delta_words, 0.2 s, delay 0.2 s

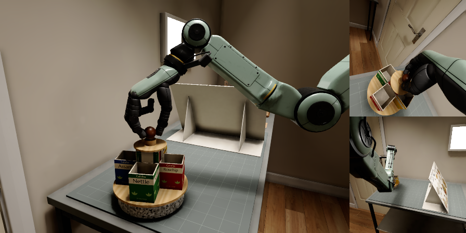R -61 174 521, 0 100 -1, -97 0 -26, 23, tips 19 35 149, 31 78 150, 8 76 150, -14 48 74. Base. Camera 375, 0 26 97, 100 0 0

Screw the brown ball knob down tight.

R left 1 near 1 tipaway 1 cw 38 close 15t501509498i499496499m500494498r500501496 B500500500
